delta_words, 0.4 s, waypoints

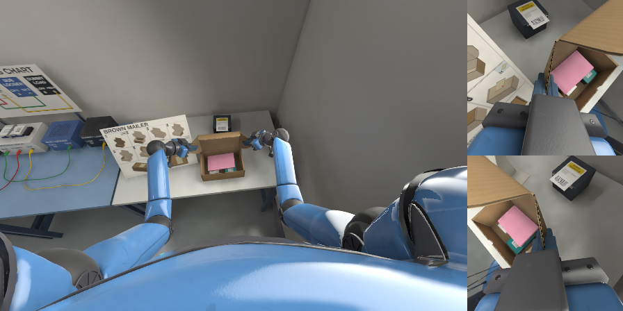R 68 732 537, -60 70 39, 53 -1 85, 6. L -210 731 504, 49 70 52, 72 1 -69, 6. Base. Camera 901, 0 85 53, 100 0 0

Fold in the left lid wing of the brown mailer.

R left 8 near 10 cw 17 tipleft 1 close 6 L right 11 down 1 near 8 ccw 17 close 6 B501500500
